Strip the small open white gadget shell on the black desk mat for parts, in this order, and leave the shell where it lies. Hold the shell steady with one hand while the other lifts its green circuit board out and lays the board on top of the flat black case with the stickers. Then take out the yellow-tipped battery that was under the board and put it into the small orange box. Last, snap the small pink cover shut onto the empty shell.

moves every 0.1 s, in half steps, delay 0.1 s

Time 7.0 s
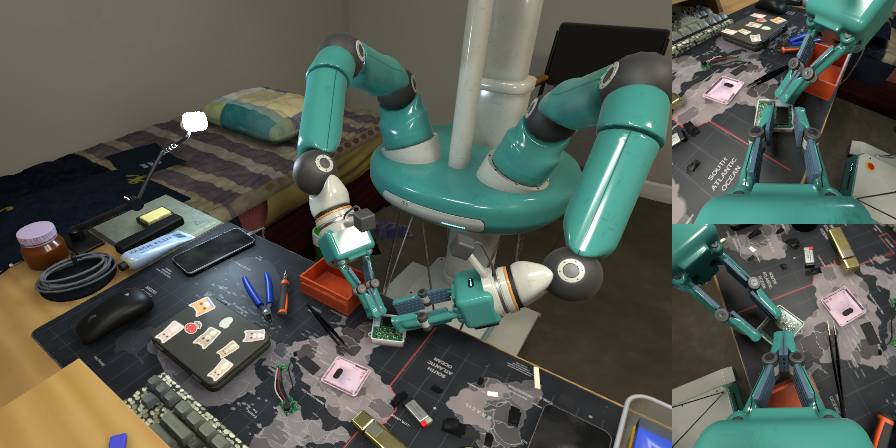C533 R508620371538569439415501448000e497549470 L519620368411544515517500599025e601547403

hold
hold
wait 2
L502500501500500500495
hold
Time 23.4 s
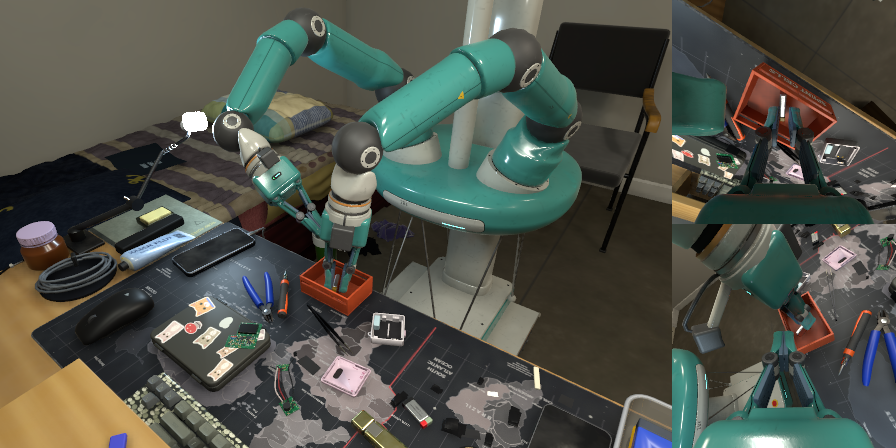C533 R486604403565555448424539447000e478540491 L494620388486599497598514484018e562542424

L500494500
L499476502
L502450501499500502500
L503430485494504501500
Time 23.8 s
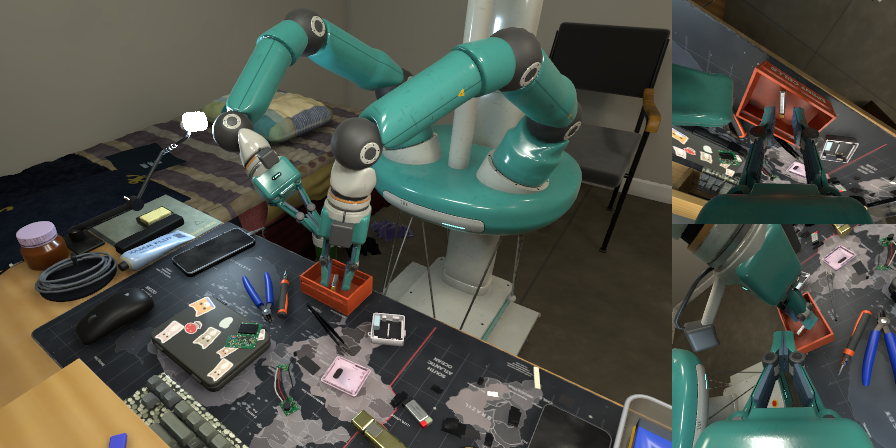C533 R486604403565555448424539447000e478540491 L493617387486599497598514484022e562541424

L505426462488508499500
L507452431480512501500
L509486408473516500500
L510506397468520500500
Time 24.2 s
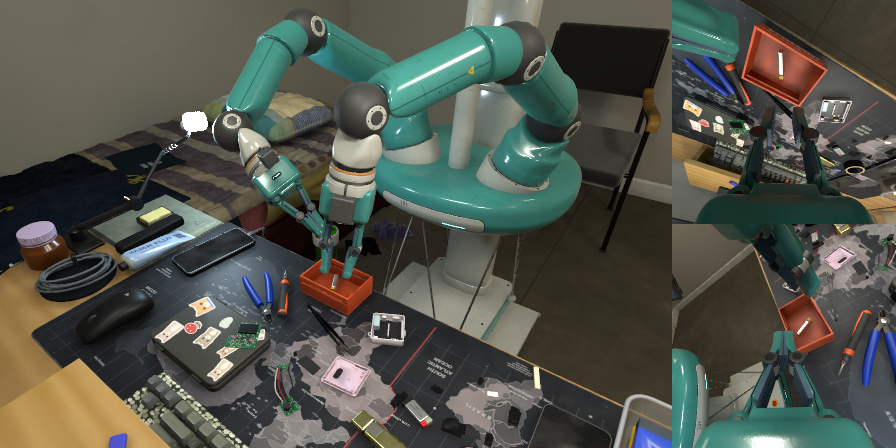C533 R486604403565555448424539447000e478540491 L495605377484598487596512476022e563540425

L508508393467520498500
L509506394466520500500
L510508397467520501500
L507516421474516501500
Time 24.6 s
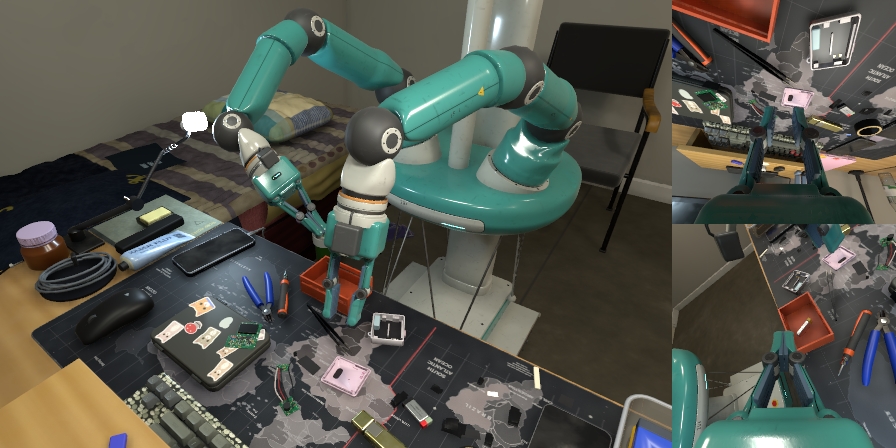C533 R486604403565555448424539447000e478540491 L496607354481593467591504460022e562547420

L502526452484508501500
L499522480493504500500
hold
L500498500
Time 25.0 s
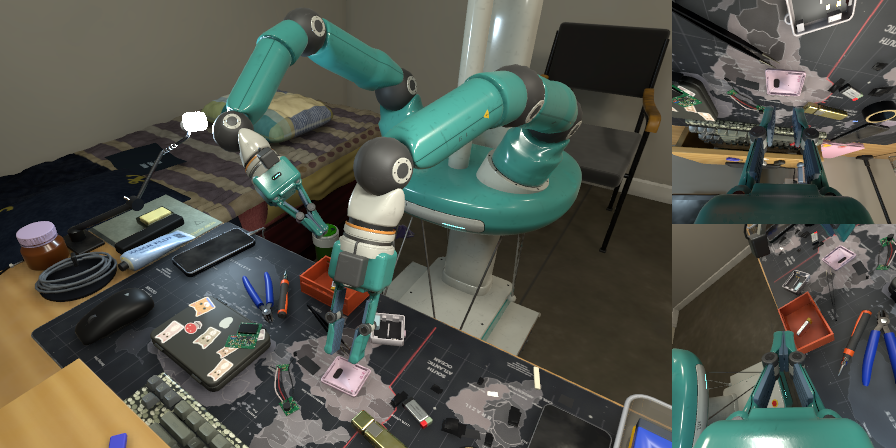C533 R486604403565555448424539447000e478540491 L497612345479589460589500454022e562553416

hold
hold
L502502501498504499540
L500506503498508499540
L502510504500506500540
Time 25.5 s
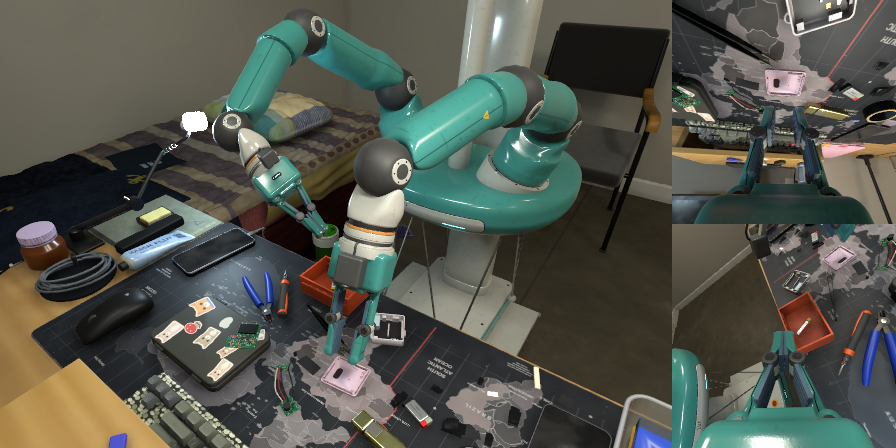C533 R486604403565555448424539447000e478540491 L497612345479589460588500453022e562553416

L502514504500502500540
L502518501499500502532
L502522501
L502524501
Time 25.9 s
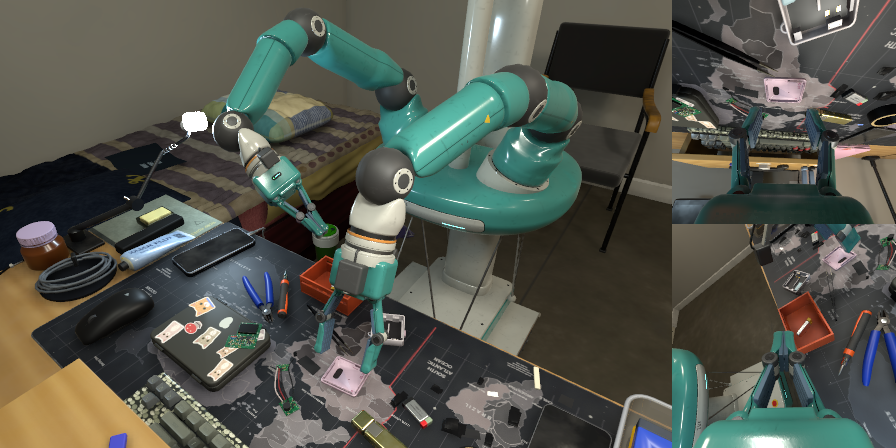C533 R486604403565555448424539447000e478540491 L497616345478589460587500451063e563553416

L500522503
L500518503
L502514501
L502512501
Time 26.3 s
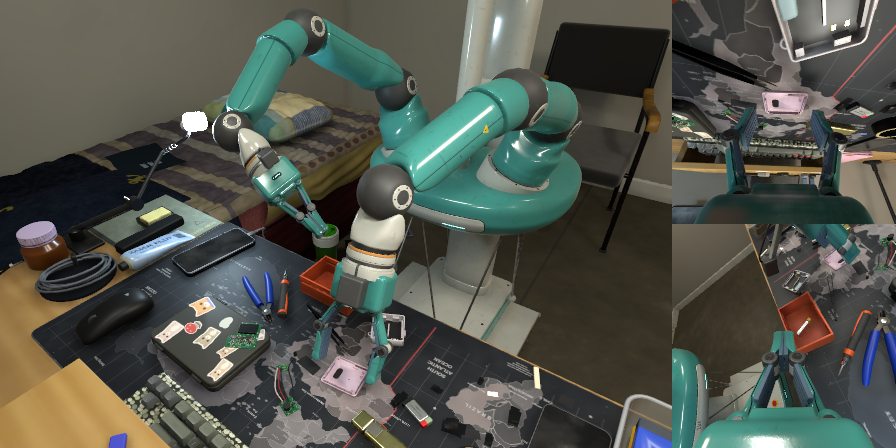C533 R486604403565555448424539447000e478540491 L497621346477589460587500451068e563554415

L500506500
L500500500
hold
hold
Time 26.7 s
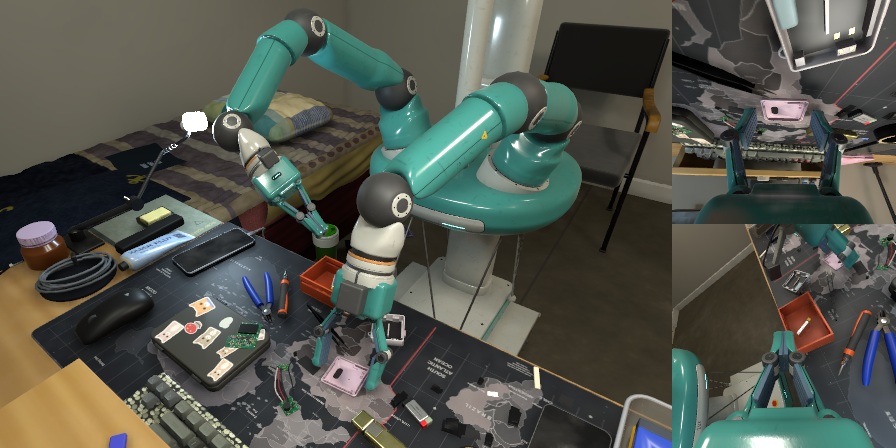C533 R486604403565555448424539447000e478540491 L497623345477589460587500451068e563555415

hold
hold
L500496503
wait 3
L500496500500500500483
hold
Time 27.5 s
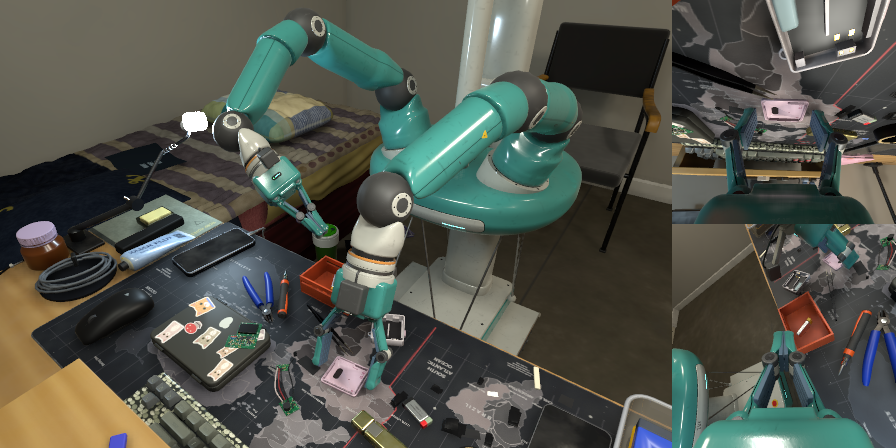C533 R486604403565555448424539447000e478540491 L497623346477589460587500451068e563555415

hold
hold
hold
L500496503500500500495
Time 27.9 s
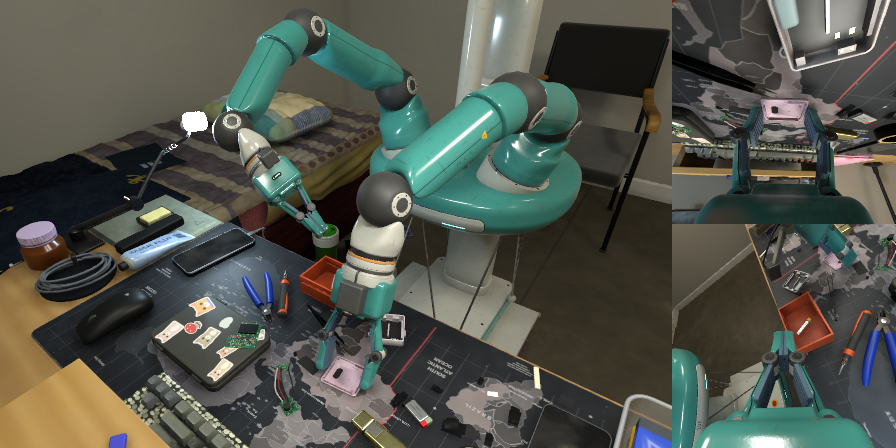C533 R486604403565555448424539447000e478540491 L497623346477589460587500451054e563555415

hold
hold
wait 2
R506494495502502487520 L502466501
R514492488506504475500 L504436505500506497500
